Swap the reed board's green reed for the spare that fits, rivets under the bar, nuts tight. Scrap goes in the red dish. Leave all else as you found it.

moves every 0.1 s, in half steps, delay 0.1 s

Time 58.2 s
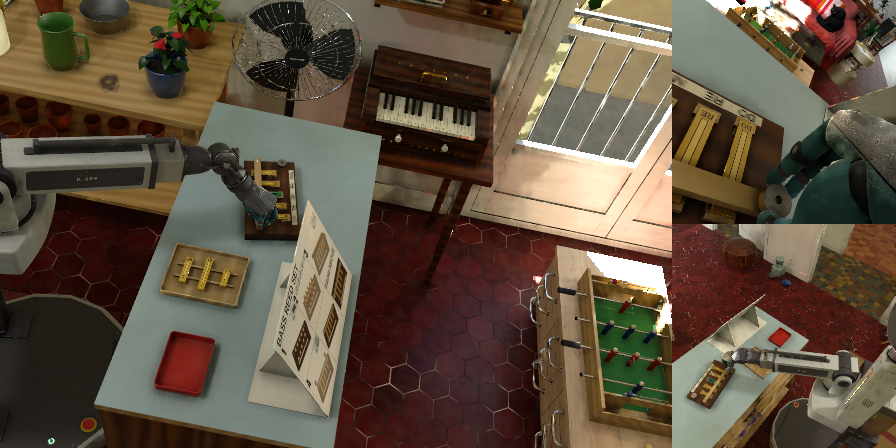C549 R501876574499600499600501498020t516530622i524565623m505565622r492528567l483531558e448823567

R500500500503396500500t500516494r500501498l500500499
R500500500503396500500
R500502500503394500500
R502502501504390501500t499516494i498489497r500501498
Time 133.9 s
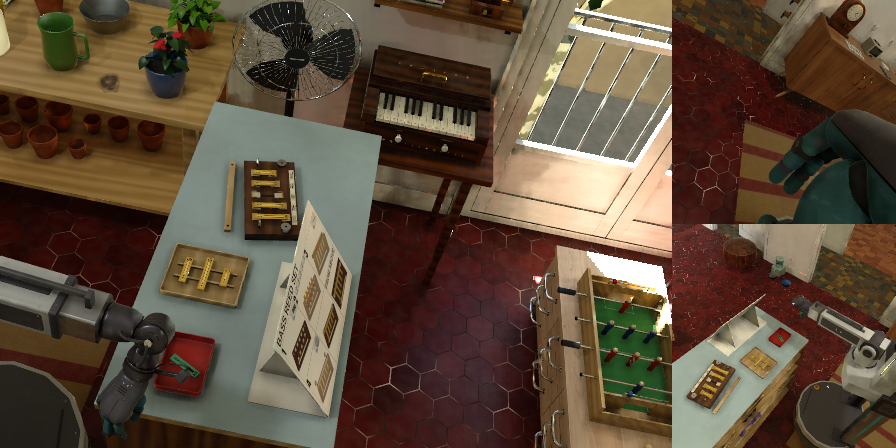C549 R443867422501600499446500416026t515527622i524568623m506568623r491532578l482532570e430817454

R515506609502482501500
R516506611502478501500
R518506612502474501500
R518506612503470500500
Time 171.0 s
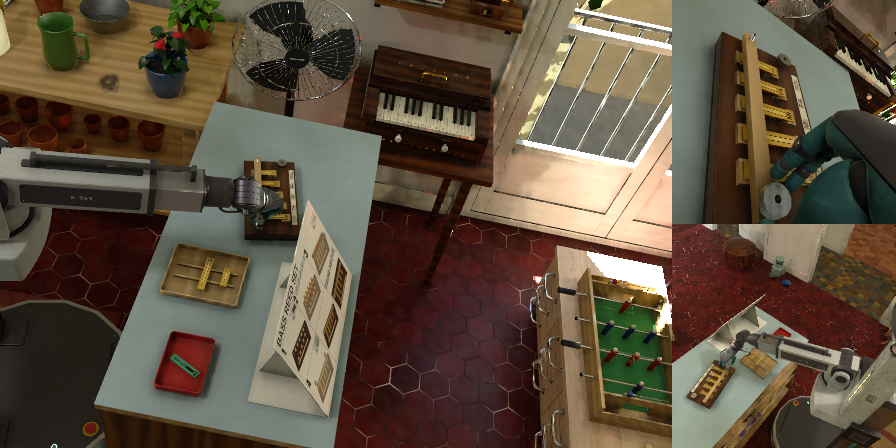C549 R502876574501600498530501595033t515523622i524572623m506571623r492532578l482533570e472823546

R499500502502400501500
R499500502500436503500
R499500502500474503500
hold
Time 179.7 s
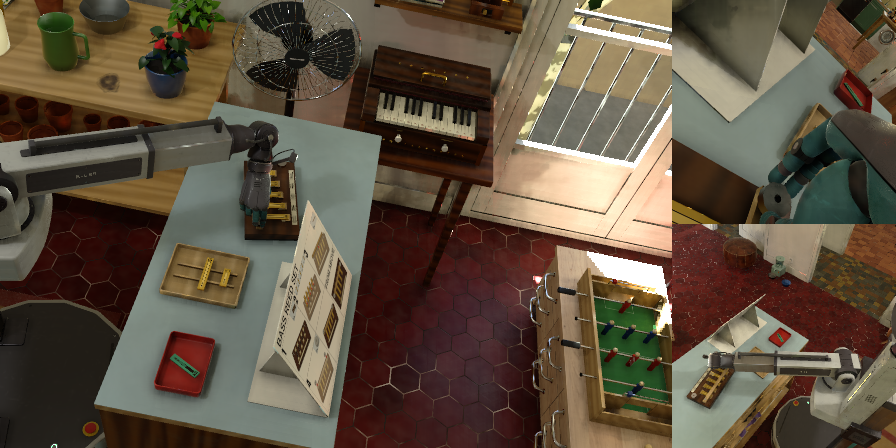C549 R501876574501600501492501400020t514530622i524566623m506564623r492529565l483531557e475824594

hold
Rt502509497i499497499m500495498r500500499
R499500502499498502500t499500500i500499500m500499500r500499500
R499500502499492502500t500499500i500501500m500501500r499500500
R499500502500480500500r500501500
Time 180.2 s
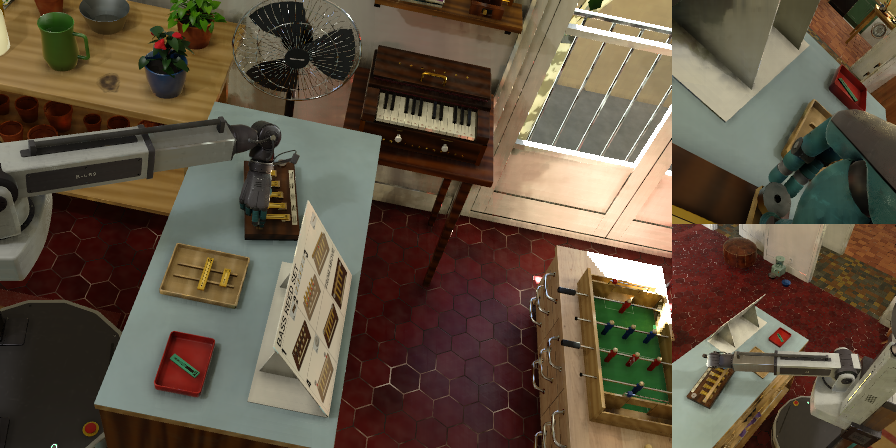C549 R501876574500600500492500400023t514529622i524567623m506565623r492528565l483531557e475824594

R499502502501448498500t501500500i500501500m500501500r500501500
R499502502500416500500t500499500i500502500m500501500r500500499
R497500500498398499500t500495500i500505500m500505500r500499500l500500501
R496500502500394497500t500495499i500504500m500506499r500500503l499501504
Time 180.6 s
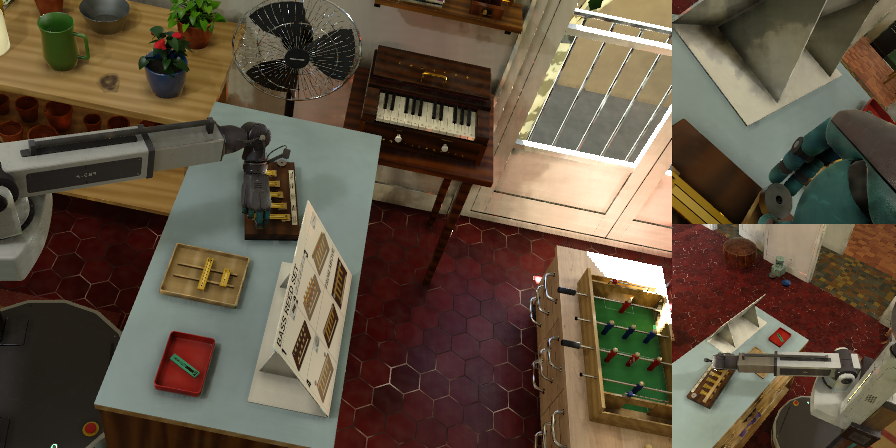C549 R502876574499600500535501406026t514527622i524569623m506567624r492529565l483531557e462824589

R496500502501394498500i500502500m500504499r500501506l500500508
R496502502501394498500t501499500l501499508
R497502500501394498500l500501507
R497502500501394498500r499501503
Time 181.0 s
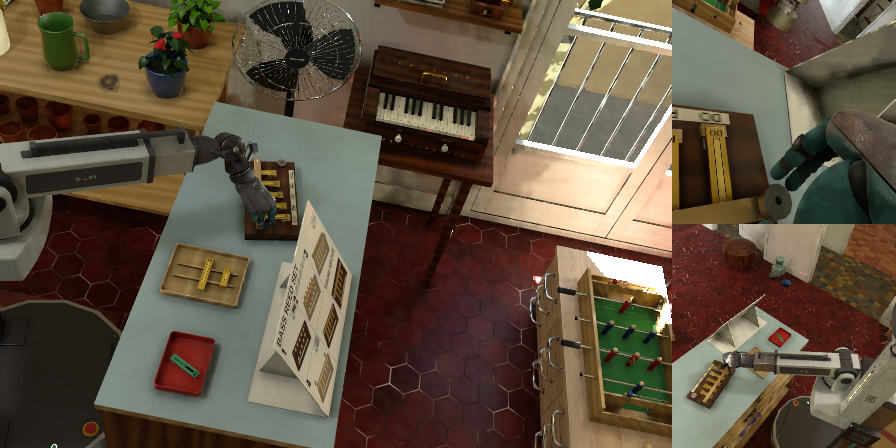C549 R502876574499600500590501457034t515523622i524572623m506572623r492530572l482530565e450823573

R497500500501394498500r499501503l500502504
R497500500501396498500r500501503l500501504
R500500500503394497500r500501503
R500500500504394498500
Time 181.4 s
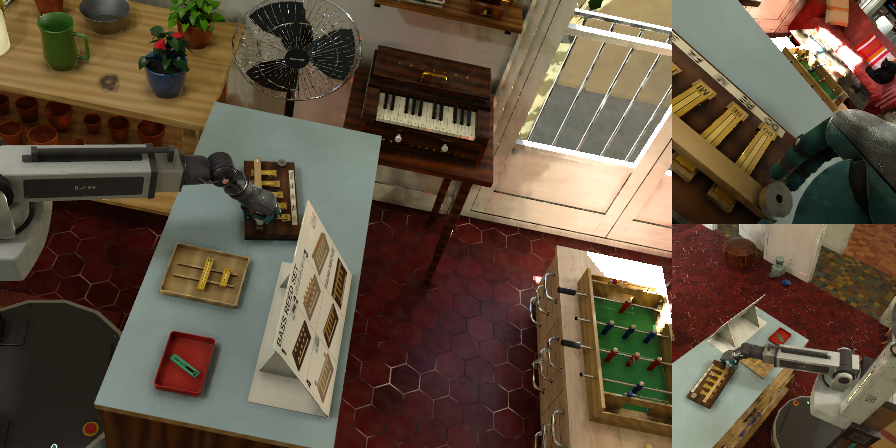C549 R501876574499600499595501531034t515523622i524572623m506572623r492531576l481532569e452823557

R499498502503394500500
R500500503503394500500
R500500503502394501500
R500500503503394503500
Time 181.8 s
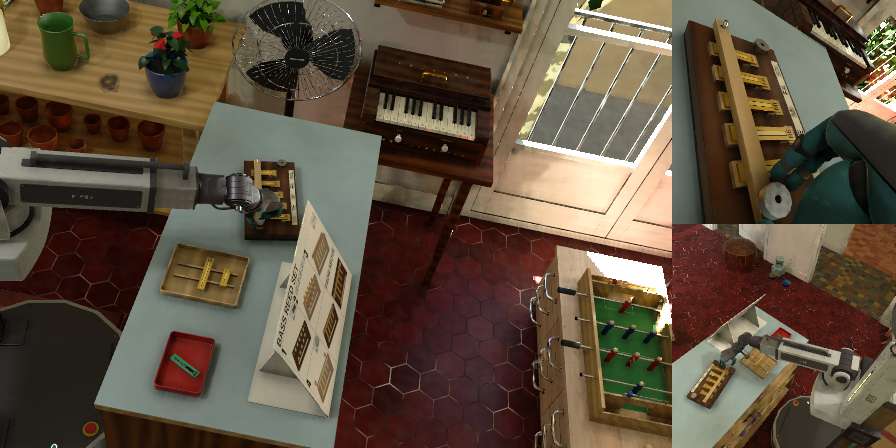C549 R502876574501600499548501588034t515523622i524572623m506572623r491532578l481532570e467823547

R499500502503394503500
R499500502502400501500
R499500502500436503500
R500500503500474503500
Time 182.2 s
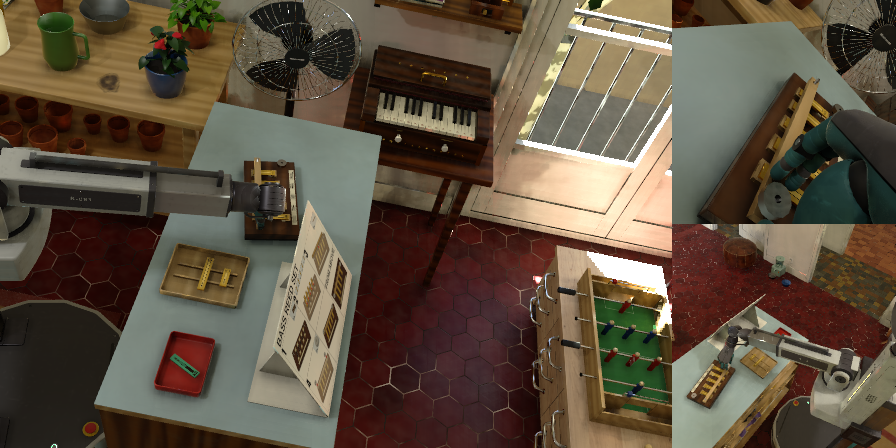C549 R502876574502600500478500598034t515523622i524572623m506572623r491532578l481532570e485823548

hold
hold
Rt500502500i500499500m500499500
R496502502500502500500t500505500i500495500m500496500
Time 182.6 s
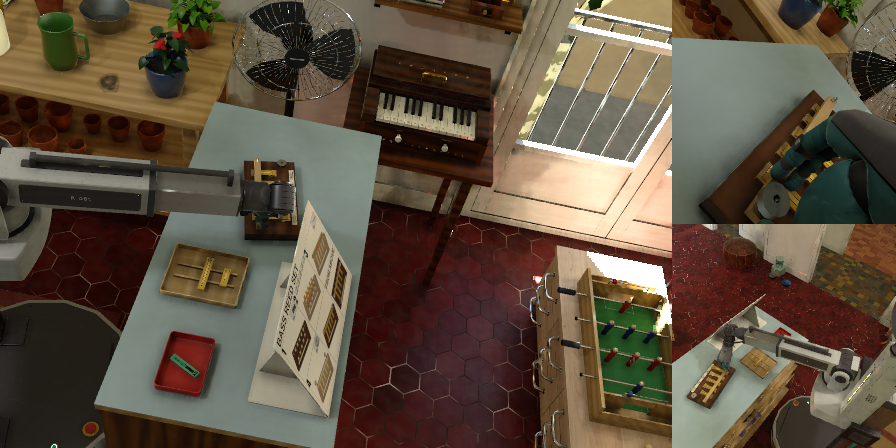C549 R502876574501600500474500596033t515523622i524572623m506572623r491532578l481532570e486823548

Rt500508500i500492500m500492500
R497500500500504500500t500504500i500495500m500491500
R499500502500510500500t500499500i500495500m500496500
R499500502500520500500t500504499i500497500m500500499
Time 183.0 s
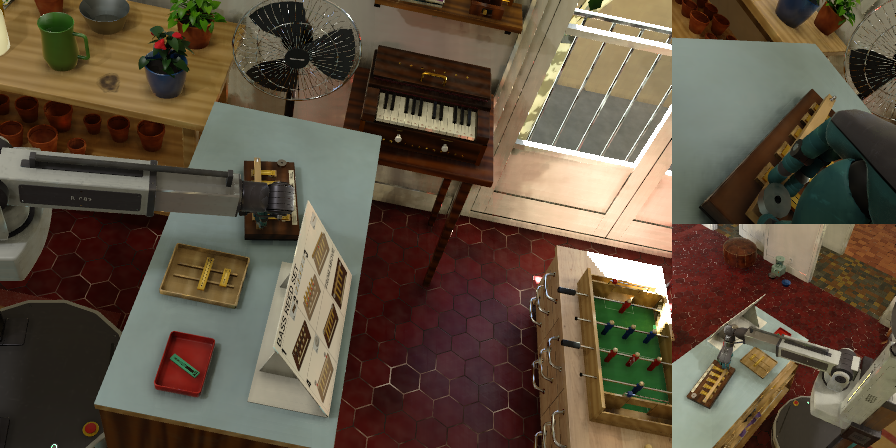C549 R502876574500600500477500597024t515527622i524566623m506565623r491532578l481532570e485823548

R499502502500552500500t501511497i499495499m500497498r500499497l501500498
R497502500500584500500t502515496i499494499m500495498r500499496l502499496
R496502502498602499500i499493498m500495498r500499496
R496500502498604499500t503514495i498491498m500494498r500499496l502500496
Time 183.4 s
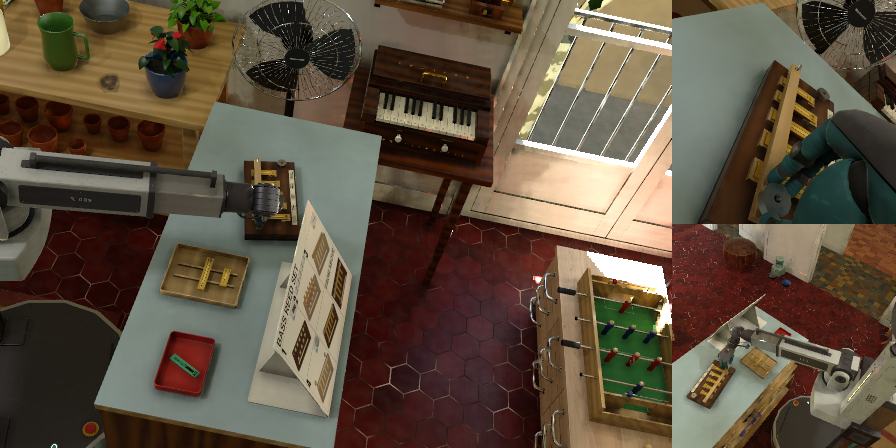C549 R502876574500600500529500596021t514530622i524565623m506565622r492531574l482531567e471823546

R497500503498606499500t503516494m500493497r500499496l502500496
R497502503498606499500i498490497r500499496l501500496
R496502502500606497500r500499496l501499496
R497500503500606497500r500499496l501500496
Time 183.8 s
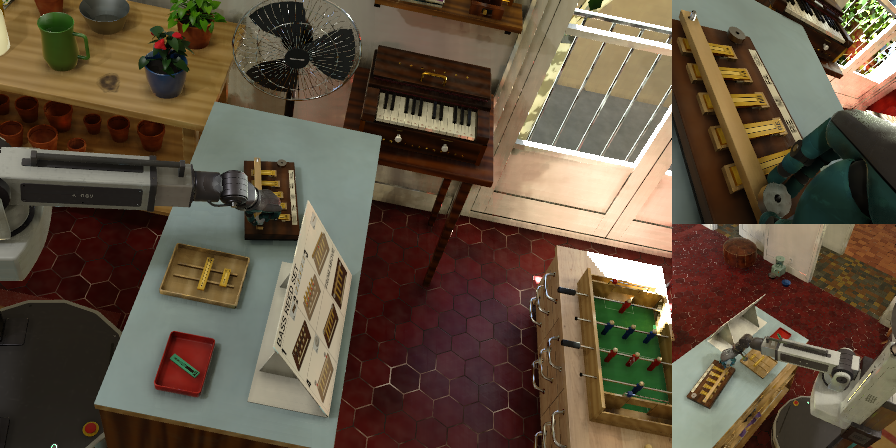C549 R502876574499600500587501550020t515530621i524565623m506564622r492529570l483531562e454823554

R496500505498606499500r500499496l501500496
R496500505497604497500i498490498r500499496
R499500504497604497500r500500496l500500498
R499500504497606497500
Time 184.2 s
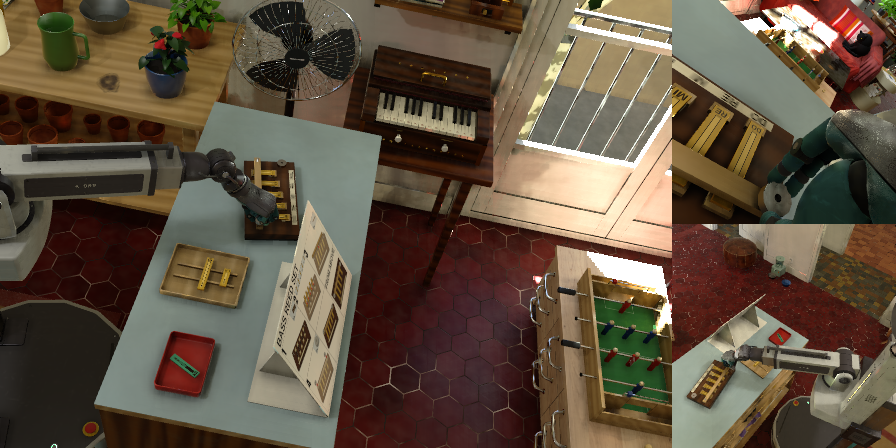C549 R501876574499600501597501477020t514530621i524565623m506565622r492528566l483531557e448823570

R499500504497606500500
R499500504497606500500t504516495r500500497
R500500503497606500500
R500500503497606500500
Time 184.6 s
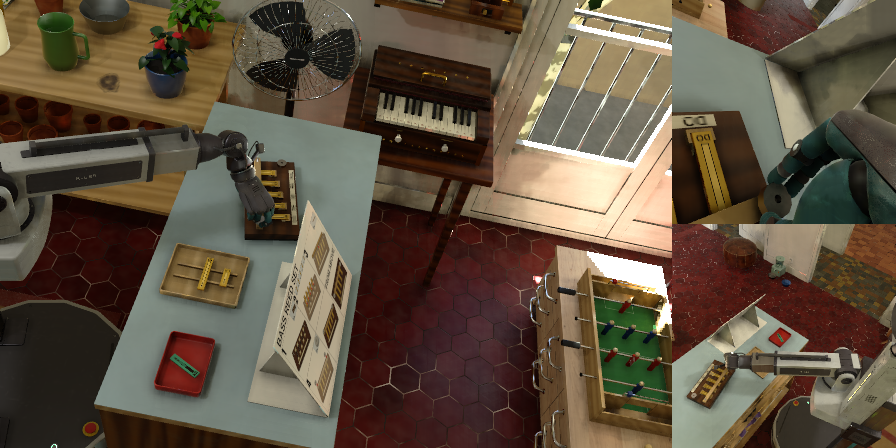C549 R501876574501600501555501416020t514530622i524565623m506564622r492528564l483531556e458824586

R500500503499606502500
R499500504497600503500
R500500503497564503500
R499500502499526502500
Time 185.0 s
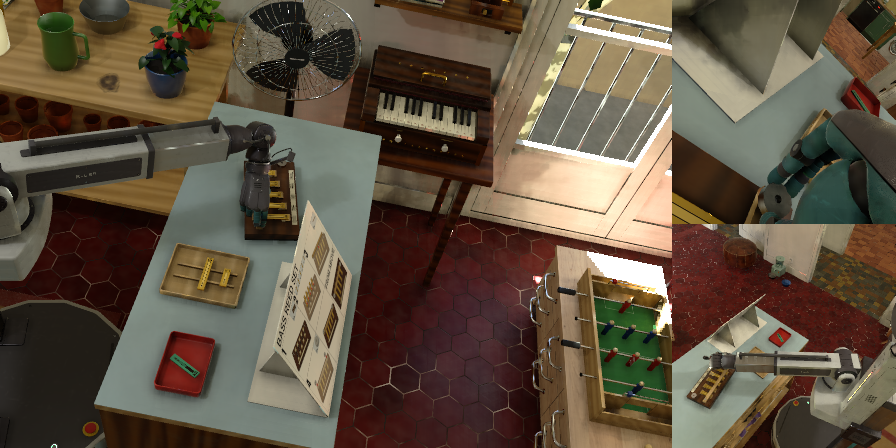C549 R502876574500600500493500400020t514530622i524565623m506565622r492528564l483531556e475824594

Rt505517494
R499500502499500502500
Rt504513496i499493499m500495499r500500499
Rt501504499i500498500m500498500
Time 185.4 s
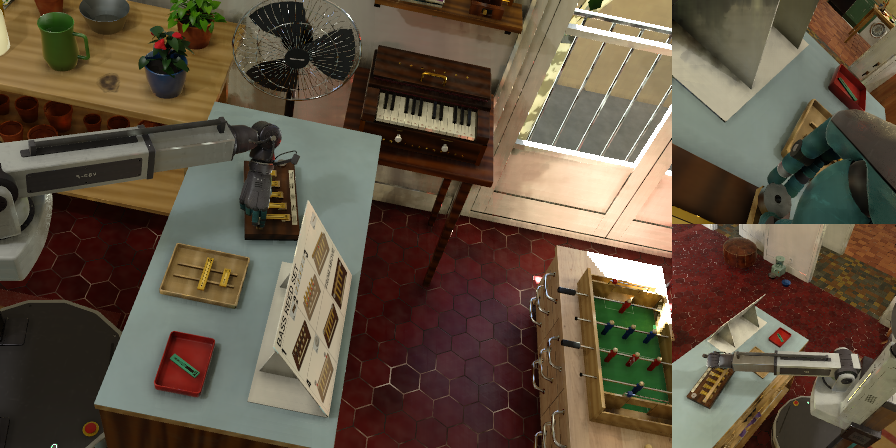C549 R502876574500600500491500400020t515530622i524565623m506565622r492528564l483531556e476824594

R499500502500496500500t500499500i500500499m500501500r499500500
R499500502500492500500i500501500r499500500
R499500502500480500500r500500499
R499502502500448500500t500499500i500501500m500501500r500500499
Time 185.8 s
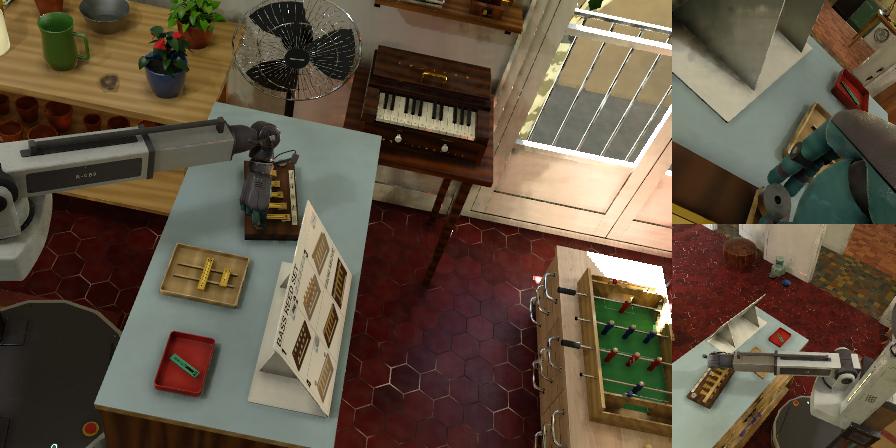C549 R502876574500600500498500400024t514527622i524566623m506566622r492528564l483531556e474824594

R497502503500416500500t500497500i500503500m500503500
R496500502501400498500t500496500i500504500m500505500
R496500502501394498500i500504500m500503500r500500501l500500502
R497500500500394497500r500500505l500500506
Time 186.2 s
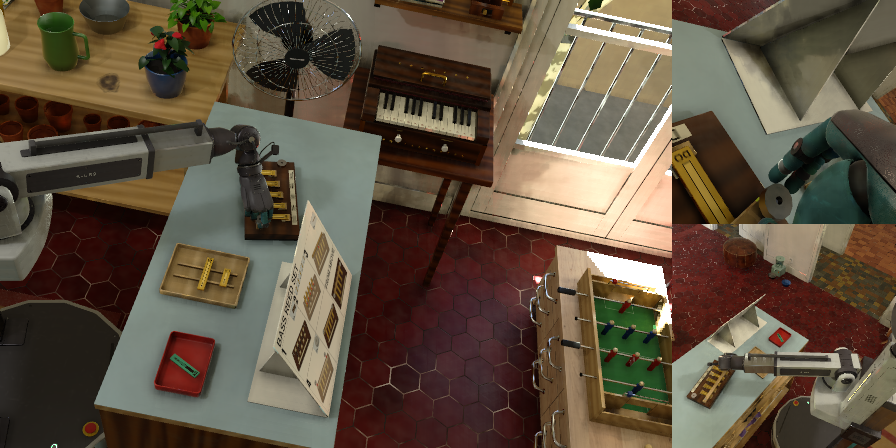C549 R502876574499600500560501420032t514524622i524570623m506570622r492528564l483531557e458823585

R496502502500394497500r499502509l500499507
R496502502501394498500m500501501r499501506l500501507
R497502500501394498500r500501503l500501504
R497500500501394498500t501500500r500501503
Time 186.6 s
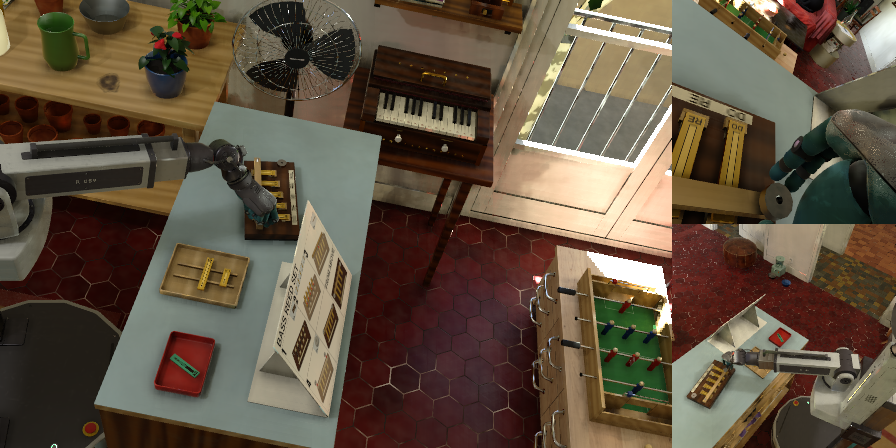C549 R502876574499600499599501484033t514523622i524571623m506571623r492530573l482531564e449823569

R497500500501394498500r500501503l500501502
R498500499504396498500r500501503l500501502
R500500500503394500500r500501503l500501506
R499500502503394500500
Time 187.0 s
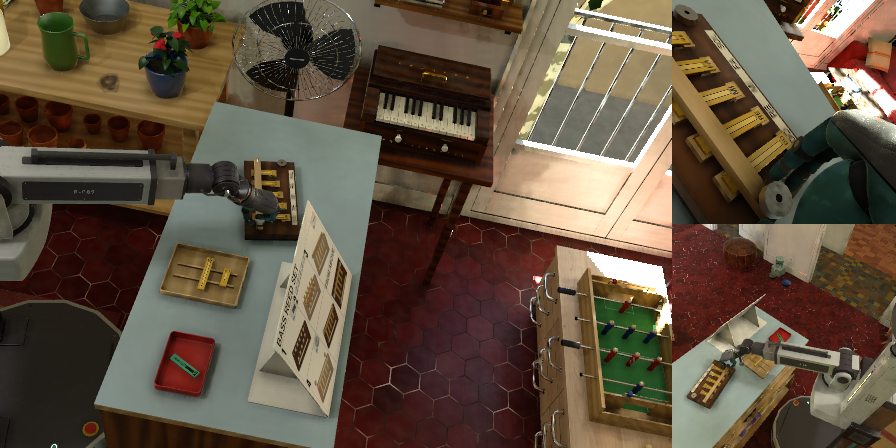C549 R502876574500600498583501556033t515523622i524571623m506571623r492531576l482532567e454823554

R500500503503394500500l500501502
R500500503504394501500l500500501
R500500503503392503500l500500501
R497500503502394504500
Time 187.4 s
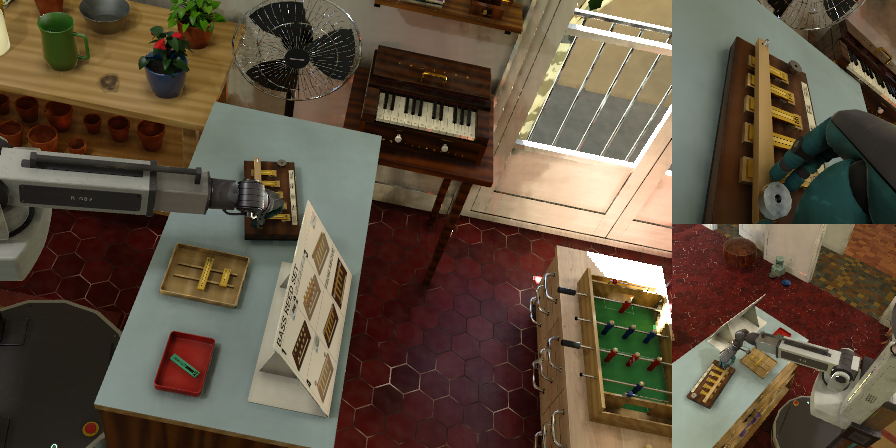C549 R502876574501600499520501598033t515523622i524571623m506571623r492531578l482532570e472823546

R499500502500402503500
R499500502502436501500
hold
hold
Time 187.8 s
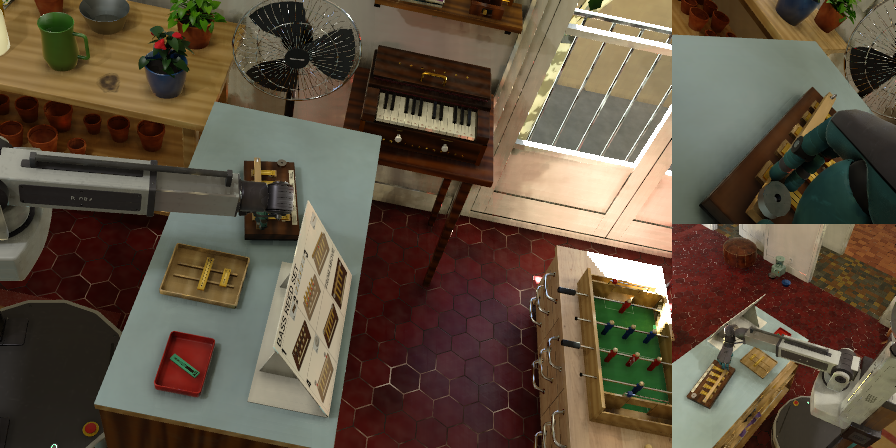C549 R502876574501600500474500597033t515523622i524571623m506571623r492531578l482532570e485823548

R497500503500500503500
hold
hold
Rt500502500i500495500m500497500
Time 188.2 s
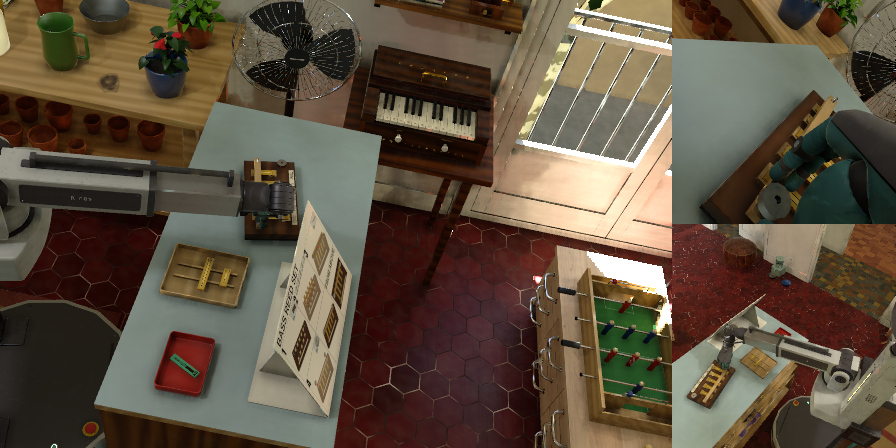C549 R502876574500600500474500596033t515523622i524571623m506571623r492531578l482532570e486824548

R499500502498502499500t500505500i500492500m500494500
Rt500508500i500491499m500494500
R499502502500504500500t500505500i500496500m500494500
R499502502500508500500t500499500m500497500
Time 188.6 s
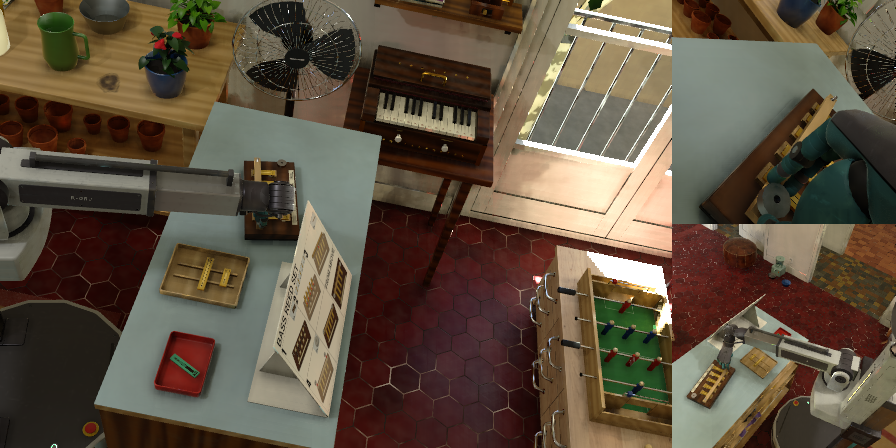C549 R502876574500600500475500597023t515528622i525565623m506565623r492531578l482532570e485823548

R497502500500520500500t501506498i499494499m500497499r500500499l501500499
R497502500500552500500t501512496i498491498m500494497r500499496l501499496
R497502500500584500500t502515495i498490498m500493497l502499496
R497500500498602499500t502516495i498490498m500493497r500499496l502499496
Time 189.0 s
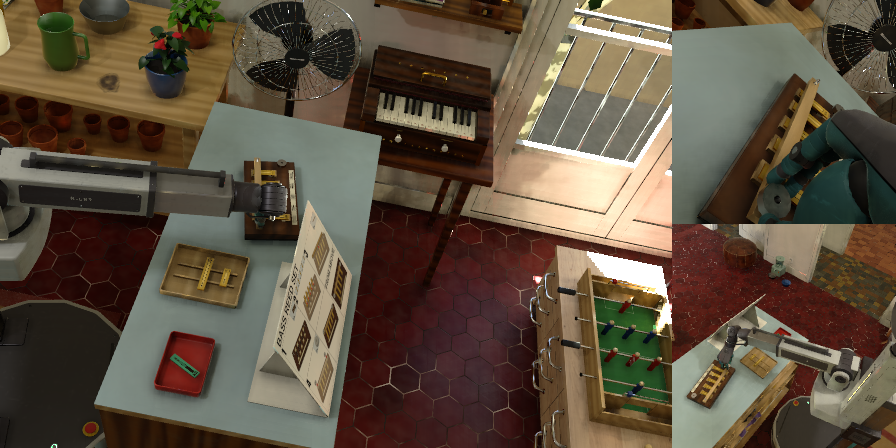C549 R502876574500600500510500600021t515529622i524565623m506564623r492531575l483531567e476823546

R497500500498606499500t503517494i498489497m499492496r500499496l502500496
R497502500500606497500r500499496l501499496
R496502502500606497500i498488497m499492497r500499496l501499496
R496500502500606497500r500499496l500499496
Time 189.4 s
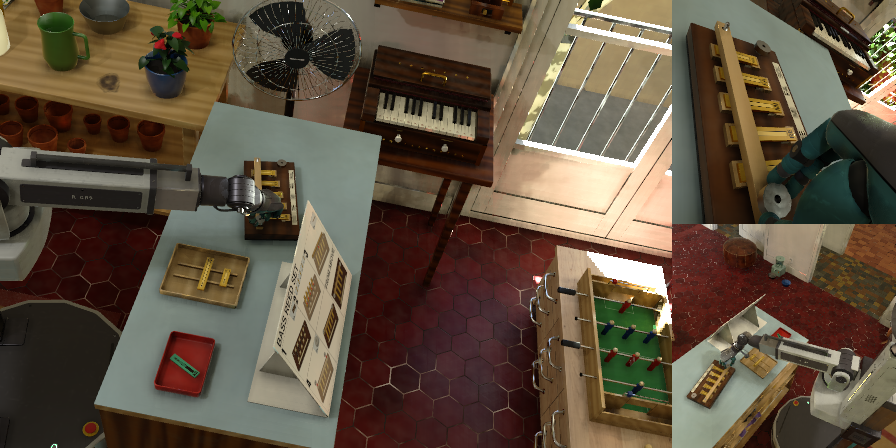C549 R502876574499600500576501565020t515529621i524565623m506564622r492529571l484530562e457823551

R496500502498606499500r500499496
R497500503498604499500r500499496
R497500503497604497500r500499496l500501499
R497500503497606497500
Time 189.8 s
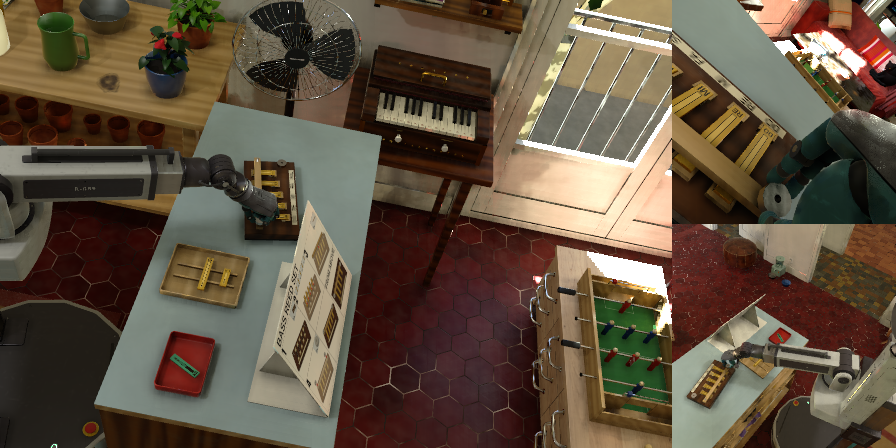C549 R502876574499600501600501496020t516529621i525565623m505564622r492528567l483530559e448823565

R497500503497606497500
R499500504497606500500t501516495r500500497l500501499
R499500504497606500500
R499500504497608500500
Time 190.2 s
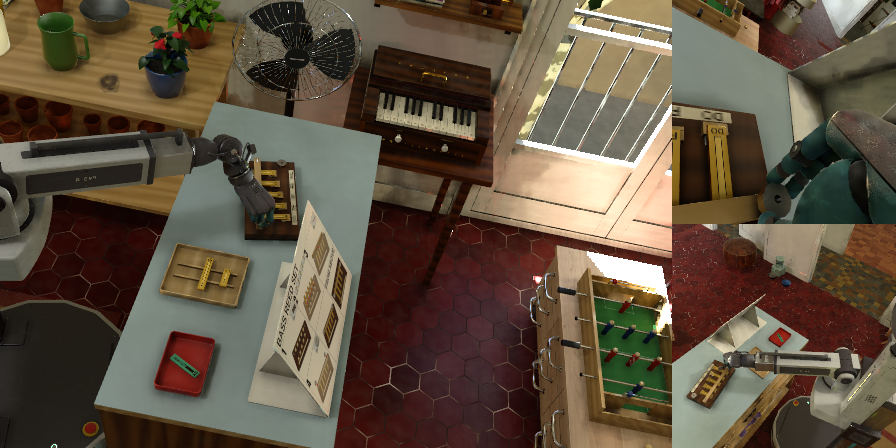C549 R502876574500600501569501428020t514529622i524564623m505564622r492528565l483531557e455824583

R497500503497606500500
R497500503497606500500
R499500504499600502500t503517494r499501498
R499500504499564502500
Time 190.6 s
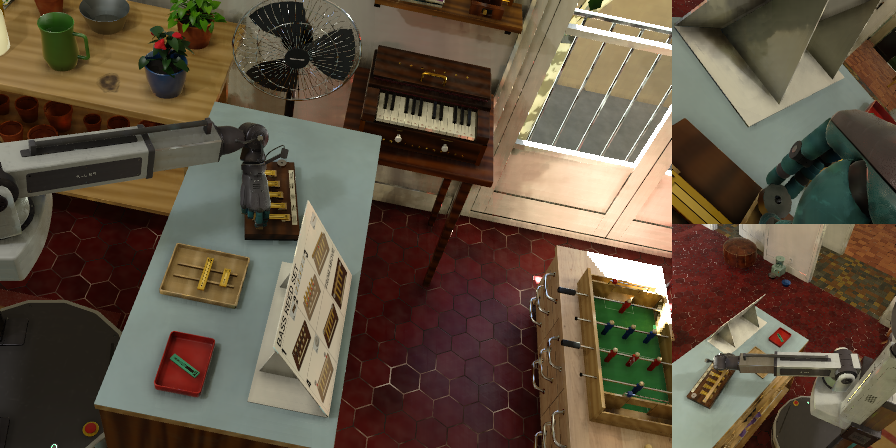C549 R502876574501600501502501400020t514529621i524564623m505564623r492528564l483531557e472824593

R499500502499526502500
hold
Rt504514496i498490498m501494498
Rt502508498i498494499m501496499r500500499
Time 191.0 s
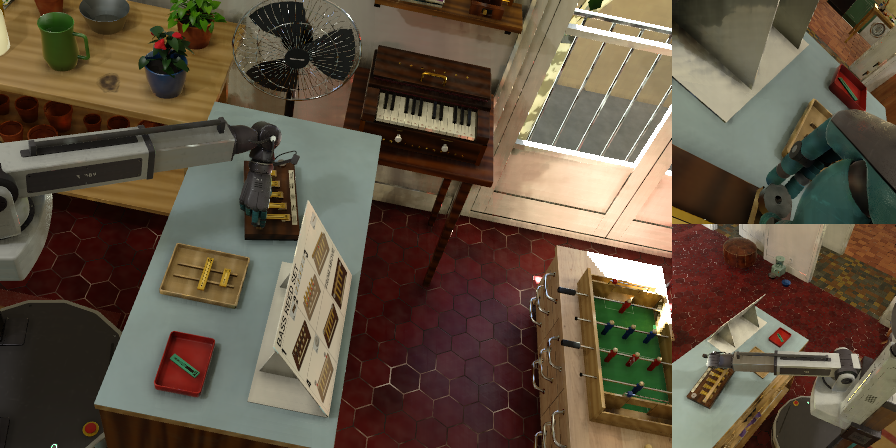C549 R502876574501600500491500400020t514529621i524564623m506564623r492529564l483531556e475824594

R497500503499498502500t501503499i499498499m500499499
R497500503500496500500t499500500i500501500m499500500r499500500
R497500503500492500500m499501500r499500500
R499500502500482500500t500499500r500500499
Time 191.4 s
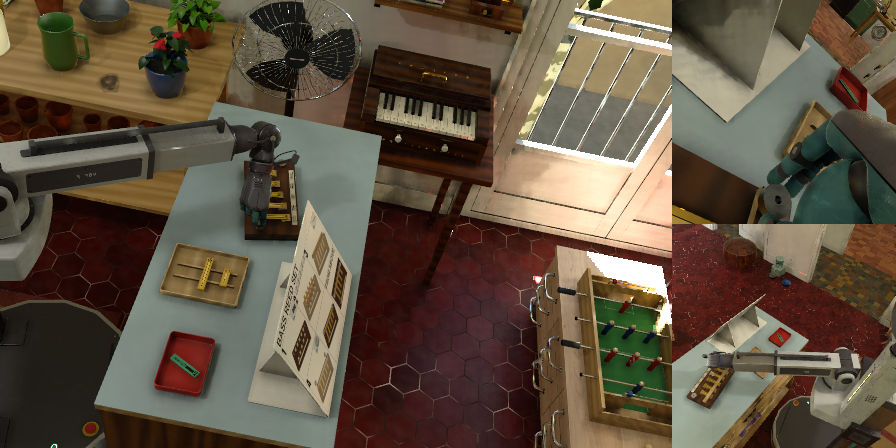C549 R502876574500600500494500400023t514528622i524566623m505566623r491529564l483531556e475824594

R499502502500448500500i500501500m500501500r500500499
R499502502500416500500t500497500i500503500m500503500r500500501l500500501
R496500502500398500500t500496500i500506500m500506500r500500503l500499504
R496500502501394498500i500505500m501505500r500501506l500500508
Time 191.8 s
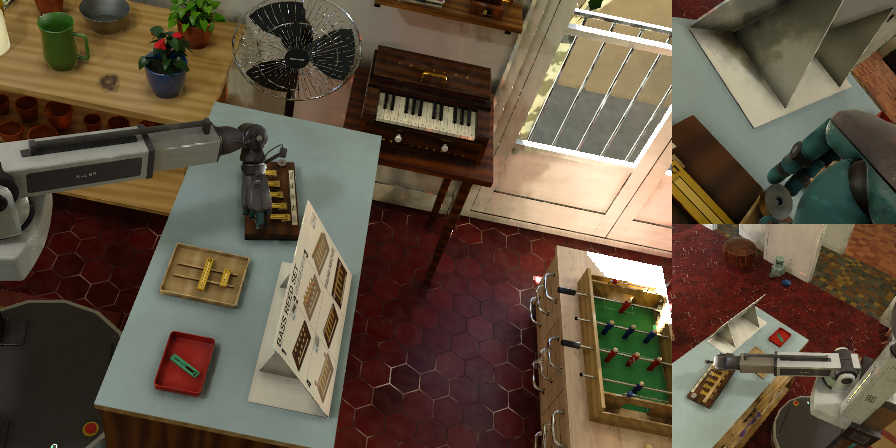C549 R502876574499600500544501410029t514525622i524569624m505569623r492528566l482531558e462824589

R496500502500394497500t501498500l500500505
R497502500500394497500t501500500i499501499r499502508l500501508
R497502500501394498500l500501505
R496502499501394498500r500502506l500502504
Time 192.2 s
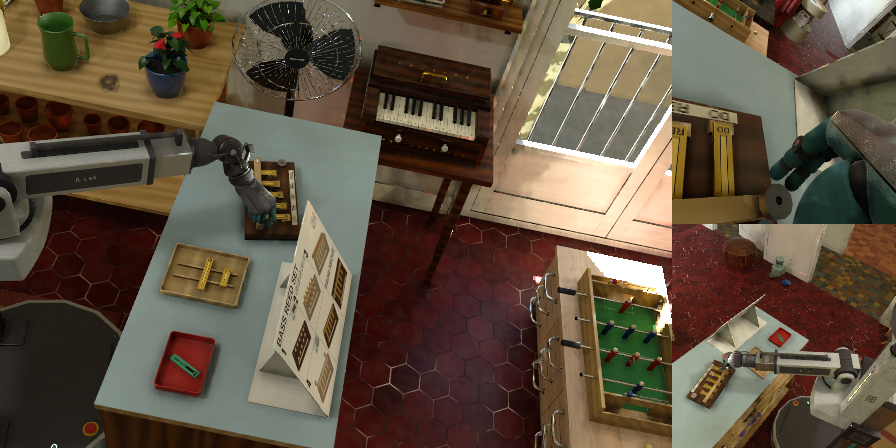C549 R502876574499600499594501465033t515524622i524571623m506572623r491530575l482531566e450823574

R497500500501394498500r500501503l500501502
R497500500501394498500l500501504
R500498500504394498500l500500503
R500500500504394498500l500500501
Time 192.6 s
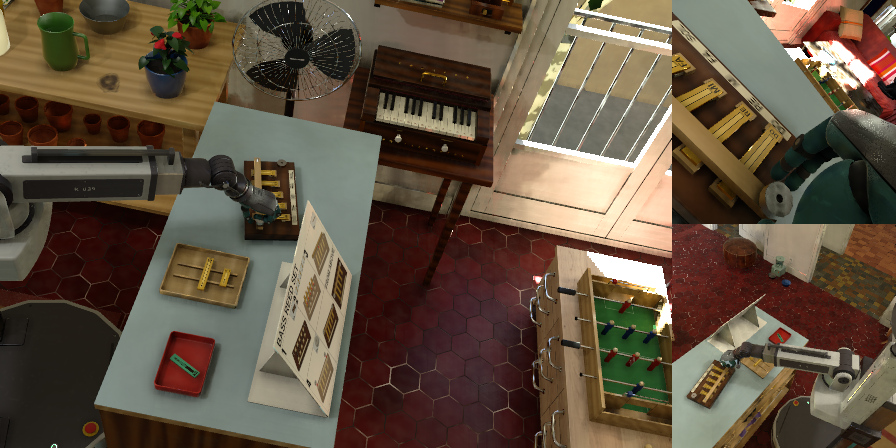C549 R501877574499600498592501540033t515524622i523572623m506572623r491531578l482532570e452823557

R500500503503394500500l500500501
R500500503503394500500
R500500503503394503500
R499500502503394503500
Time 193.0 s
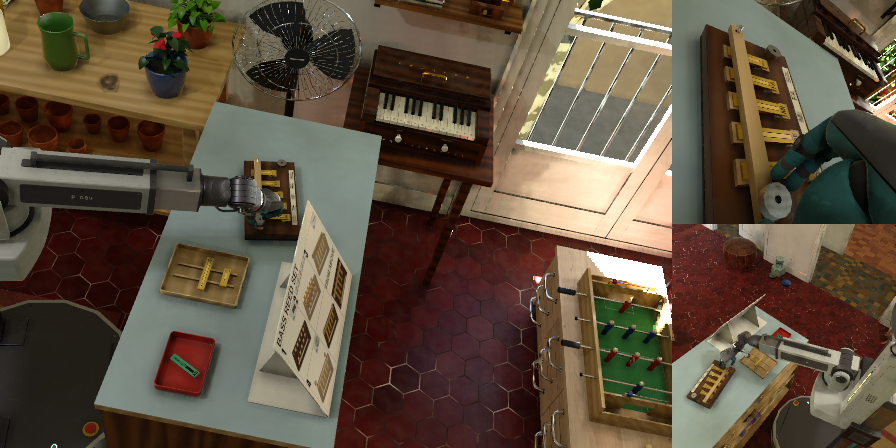C549 R502876574501600499539501592033t515524622i523572623m506572623r491531578l482532570e467823547

R499500502502392501500
R499500502502400501500
R499500502500436503500
R499500502
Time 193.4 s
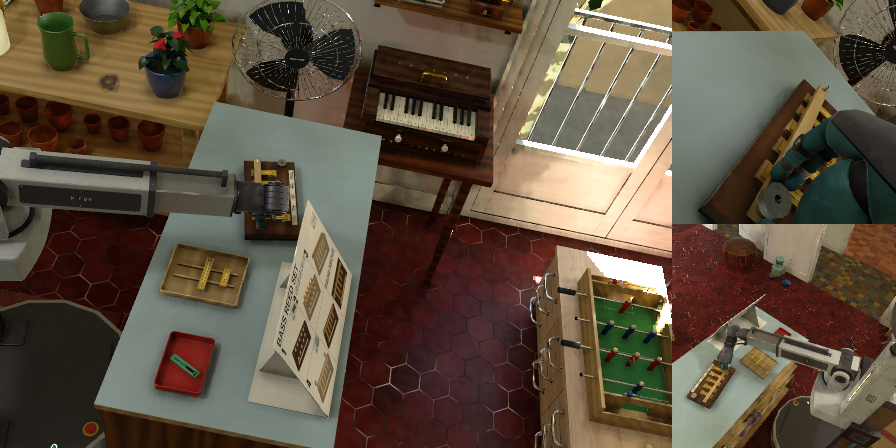C549 R502876574501600500475501597033t515524622i523572623m506572623r491531578l482532570e485824548

R499500502500496503500
hold
Rt500502500m500498500
Rt500505500i500496500m500494500
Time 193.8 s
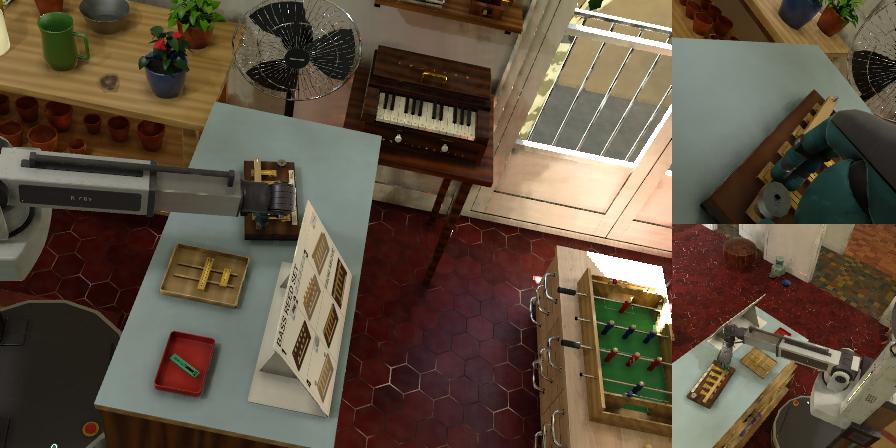C549 R502876574500600500474500596033t515524622i523572623m506572623r491531578l482532570e486824548

R497500503500502500500t500508500i500493500
Rt500504500i500491500m500494500
R497502503500504500500t500499500i500496500m500494500
R499502502500508500500t501504499i500499500m500498499
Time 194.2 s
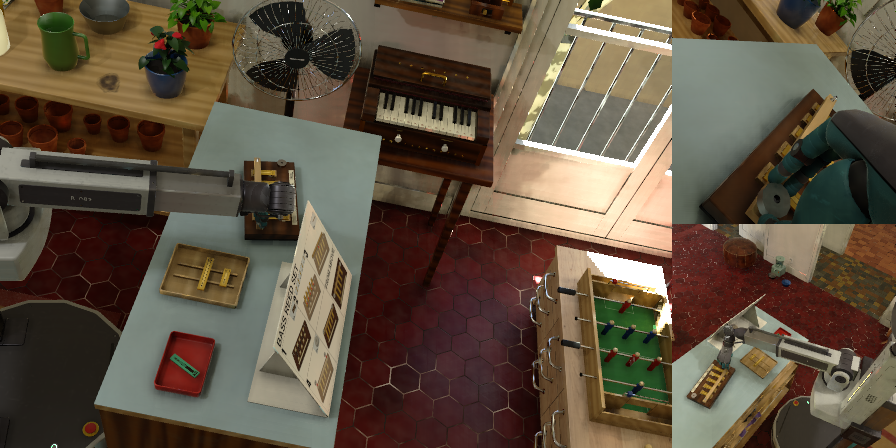C549 R502876574500600500475500597023t515527622i524566623m506565624r491531578l482532570e486824548

R497502500500520500500t501512496i499497499m500496498r500499497l501500498
R497502500498552499500t502519494i499493498m500494497r500499496l502499496
R497502500498584499500t502519494i499492498m500492497r500499496
R496500502498602499500i499491498m499491497r500499496l502499496
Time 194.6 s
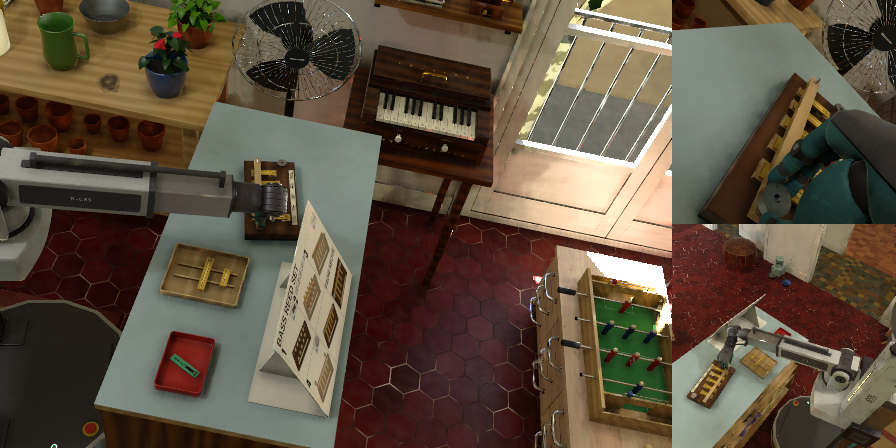C549 R502876574500600500510501600020t514530621i524566623m506565623r491530575l483531567e476823546

R497500503501606498500r500499496l501499496
R497502503500606497500r500499496l501499496
R497502503500606497500t504518494r500499496l501500496
R497500503498606499500r500499496l501500496
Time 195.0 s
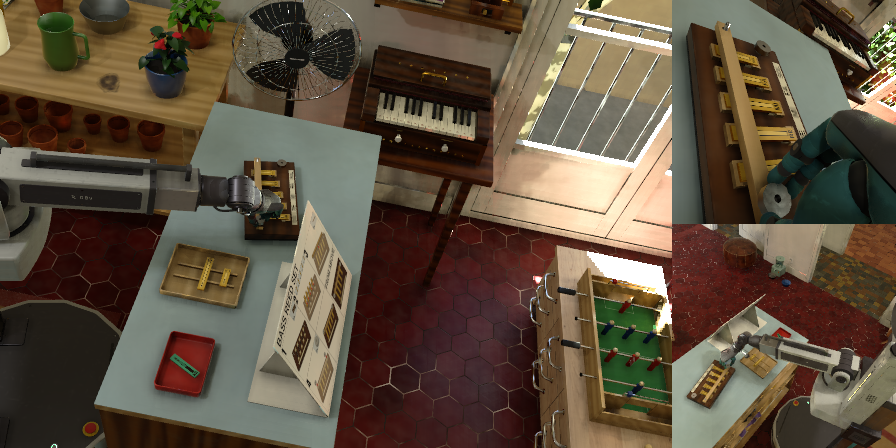C549 R502876574499600500576501565020t514530622i524565623m505564623r492529571l483530562e457823551

R497500503498606499500r500499496
R497502503497604497500i498491498r500499496l500500498
R496502505497604497500r500500496l500500498
R499500504497606497500
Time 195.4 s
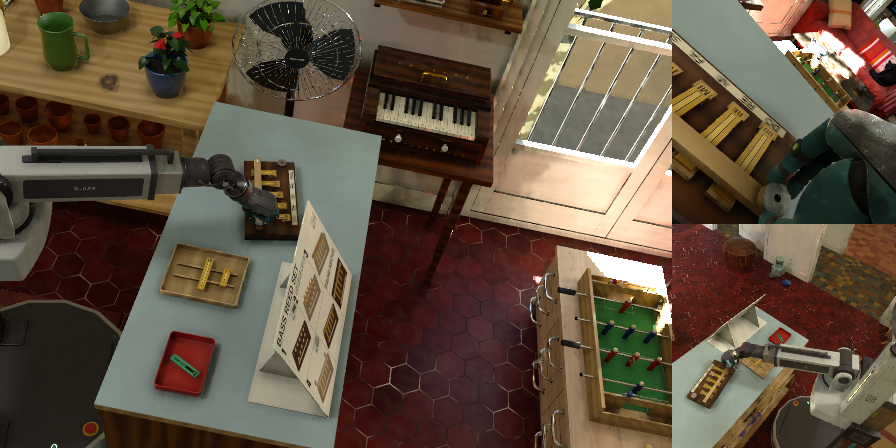C549 R501876574499600501600501496020t515530622i524566623m505564623r492528567l483530558e448823565

R499500504498606499500
R499500504498606499500r500500497l500501500
R500502503497606500500
R500502503497606500500
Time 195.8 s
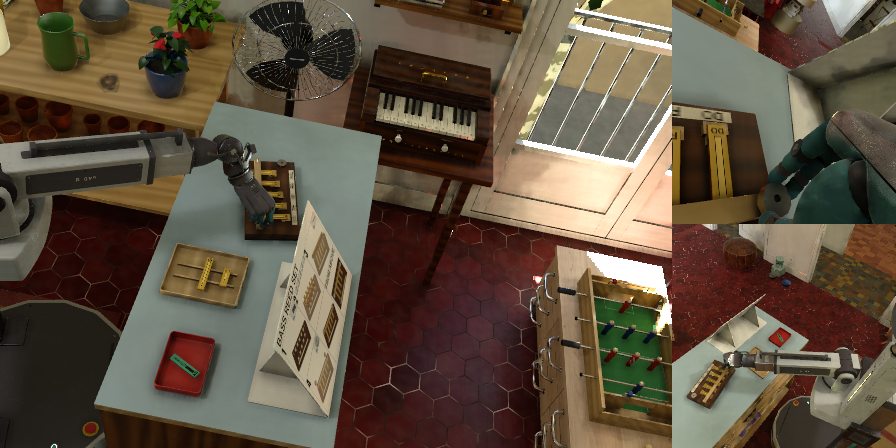C549 R501876574500600502570501428020t515530622i524565623m505564623r492528565l483531556e455824582

R500500503497606500500
R500500503496606502500
R500500503497600503500
R500500503499564502500
